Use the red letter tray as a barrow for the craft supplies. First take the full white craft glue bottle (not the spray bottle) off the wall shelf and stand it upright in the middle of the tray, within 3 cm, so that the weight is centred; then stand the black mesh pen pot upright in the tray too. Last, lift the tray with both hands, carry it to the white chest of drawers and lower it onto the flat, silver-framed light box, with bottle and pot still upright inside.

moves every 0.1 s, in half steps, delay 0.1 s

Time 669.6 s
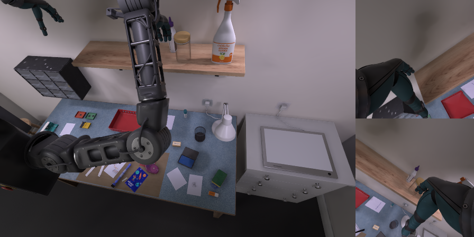C555 R475586387500600501521499598096t515488623i521606624m504606625r487607622e473604301 L350586445500600499480499402096t515512623i521394624m504394625r487393622e267580398

hold
B500505494
B500517479
B500530462
B499538453
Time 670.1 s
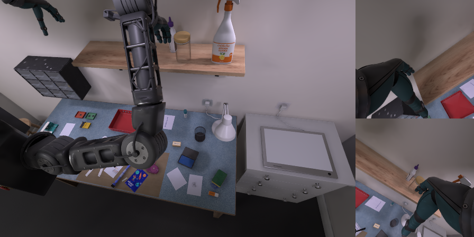C555 R474586381501600501525499597096t515488623i521606624m504606625r487607622e470604298 L351586445500600499476499403096t515512623i521394624m504394625r487393622e267580400

B497537454
B497527466
B498512484
hold
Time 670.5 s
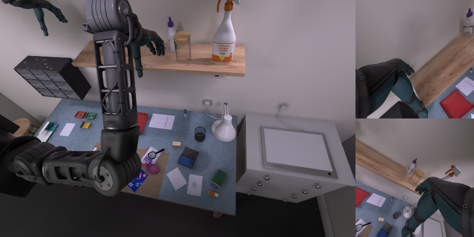C555 R468586366500600501536499593096t515488623i521606624m504606625r487607622e453604283 L353586444500600499465499407096t515512623i521394624m504394625r487393622e265580410

hold
hold
hold
hold
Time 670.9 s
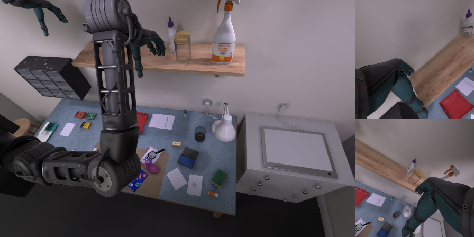C555 R468586366501600501536499593096t515488623i521606624m504606625r487607622e452604282 L354586444500600499465499406096t515512623i521394624m504394625r487393622e265580410

R499502512504504501500t500505501i500495501m500494500r500494500 L491510502501500498500t500495501i500505501m500506500r500506500
R498506529506508502500t500512501i500488501m500488500r500488500 L480520505499500496500t500489501i500512501m500512500r500512500
R497510551512516501500t500508501i500493501m500488500r500488500 L465536506498498493500t500488501i500514501m500512500r500512500
R495514574518524503500t500506500i500496500m500495500r500495500 L449550510496496491500t500487500i500511500m500512500r500512500
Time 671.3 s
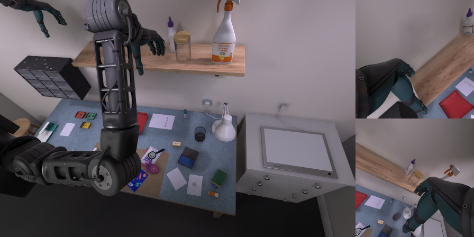C555 R468587371500600504540496592085t515496624i521596626m504598625r488598622e452604283 L351589444502600499465500406086t515504624i521404626m504403625r488402622e261581412

R491518589524532505500t500503500i500499500r500498500 L433566514495496488500t500488500i500511500m500512500r500512500
R489520595527536506500t500511501i500493501m500498500r500499500 L422578517496496486500t500488500i500511500m500512500r500512500
R488520582526536505500t500503500i500499500m500498500 L416586517495496482500t500488500i500511500m500512500r500512500e381566501
R489516566524532503500t500510500i500496500m500496500 L414588515493496481500t500489500i500512500m500512500r500512500
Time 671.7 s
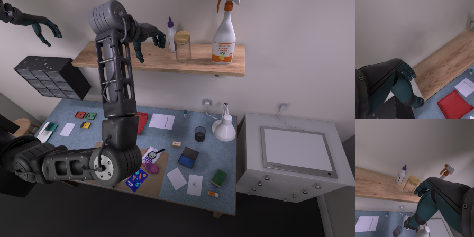C555 R466591390499598522561484578074t515504625i521592626m504594625r488594622e453603287 L336604447512599497468501405056t515489624i521418626m504418625r488417622e243593416

R492512548520524502500t500496499i500501499m500499500 L423584513493496481500t500490500i500512500m500512500r500512500
R493510538516520503500m500501500e498492506 L438576511494496484500t500491500i500506500m500505500r500505500
R492512541520526504500 L455560510496496486500t500498500i500504500m500504500r500504500
R489514551526534505500t500497500m500501500 L469548506496496491500t500497500m500502500
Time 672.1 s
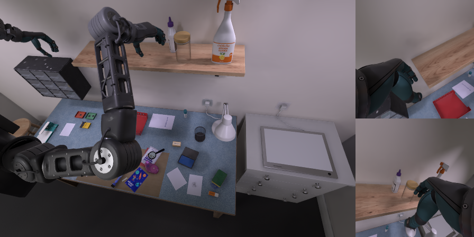C555 R464593400501594534573476564073t515504624i521592625m504592625r488594622e453601290 L322620449524597494471502404033t515478625i521430626m504429625r488429622e219607411

R487520559531542507500 L478540504498498493500t500497499i500504499
R486522561536548506500 L482538505498498493500t500498500i500501500
R489524559538550507500 L480554505497496489500i500499500
R491524558538550507500e490474555 L480574503496496486500
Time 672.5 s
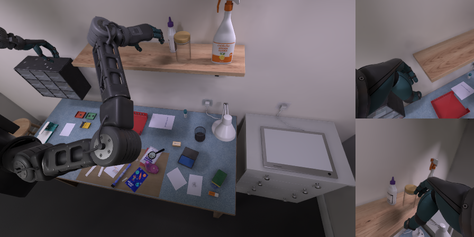C555 R461597415512583555591469528077t515501624i521593625m504593625r488594622e452599296 L317631450532595493473502404028t515475624i521433625m504431625r488431622e211613407

R494524555538550507500e485472564 L487594500496496484500
R499522554538550507500e482476576 L498604499496496484500
R503524555537548509500e479484586 L507598496496496486500
R505526556537548509500e473486592 L512580495497496489500
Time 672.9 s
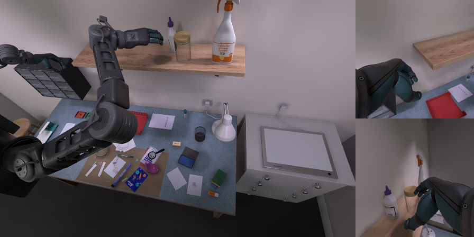C555 R461602427530567568595473484077t515501624i521593625m504593625r488594622e449593310 L315652450542590492477502403029t515475625i521431625m504431625r488431622e203622402

R508526557538550507500e465492598 L509556496498498491500
R512526558536550506500e459502603 L507536498
R515524556534544506500e457510598 L504518499
R514520550530538505500
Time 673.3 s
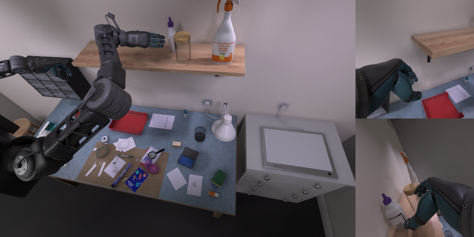C555 R464607440552550569583488446077t515501624i521593625m504593625r488594622e442592331 L317662449547588491478502402029t515475625i521431625m504431625r488431622e202626400

R511516534522530504500
R506510523514520502500
R505504512
R501502502502502501500
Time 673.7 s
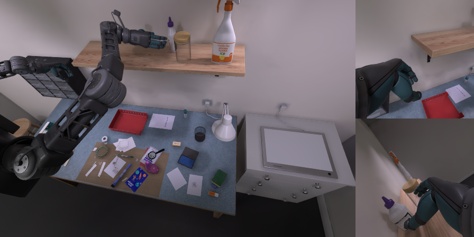C555 R466609447563543565572499430077t515501624i521593625m504593625r488594622e434595346 L317663449547588491478502402029t515475625i521431625m504431625r488431622e202626401

R500500500
hold
R501500502
R508506509
R517512520
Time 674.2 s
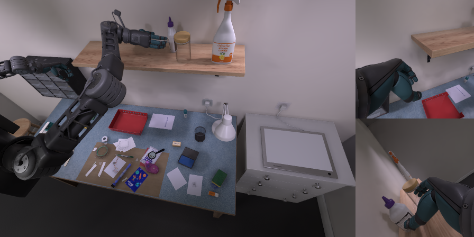C555 R467610447564542564571500430077t515501624i521593625m504593625r488594622e433596347 L317663449547588491478502402029t515475625i521431625m504431625r488431622e202626401

R526520533
R531524538
R532524539
R532520534t500505500i500495500m500495500r500495500
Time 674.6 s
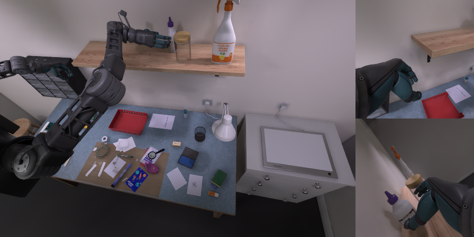C555 R472614454564542564571500430077t515501624i521593625m504593625r488594622e430599352 L317663449547588491478502402029t515475625i521431625m504431625r488431622e202626401

R531520530t500508501m500498500e476512526
R530518525t500504500i500497500m500496500e478516525
R525514522t500508500i500495500r500499500e479516521
R520514516t500499500i500500501e482514518
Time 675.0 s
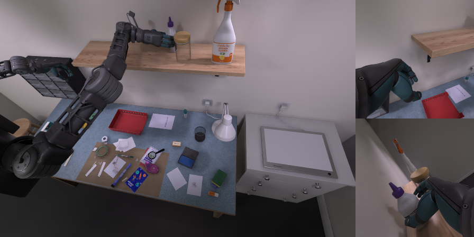C555 R478618460564542564571500430068t515506625i521588625m504590625r488589622e425603358 L317663449547588491478502402029t515475625i521431625m504431625r488431622e202626401

R512506508i500501500e491508508
Rt500496500e499504502
hold
R500500500t500503500i500495500m500495500r500495500
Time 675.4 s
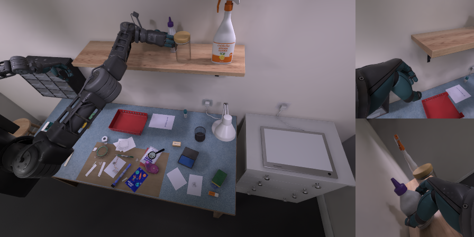C555 R481620463564542565571500430067t515506625i521588625m504588625r488589622e423605361 L317663449547588491478502402029t515475625i521431625m504431625r488431622e202626401

hold
Ri500495500m500495500r500495500
Rt500503500i500495500m500495500r500495500
Rt500503500i500495500m500495500r500495500
